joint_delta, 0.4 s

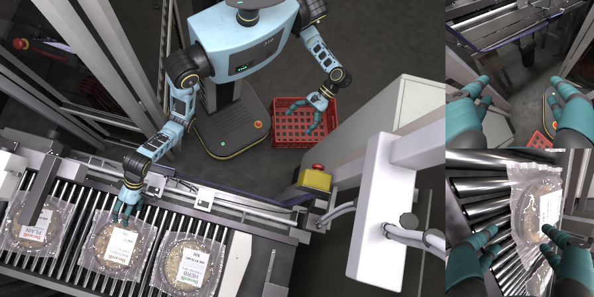R joints 7 9 55 125 1 -91 -3, 341 -620 926, 42 -57 -70, 42 -56 71, 68, tips 19 -42 131, 19 42 131, -19 42 131, -19 -42 131. L joints -24 18 5 132 69 -81 19, 336 111 835, 22 -79 -57, -98 -17 -14, 95, tips 18 56 131, 19 -56 131, -19 -56 131, -19 56 131. Torso joints 656. Camera 525 -363 2010, -20 12 -97, 49 87 1

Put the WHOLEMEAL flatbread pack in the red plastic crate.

R509506492459495565504501t500500500i500500500m500500500r500500500 Lt500501500i500500500m500500500r500500500
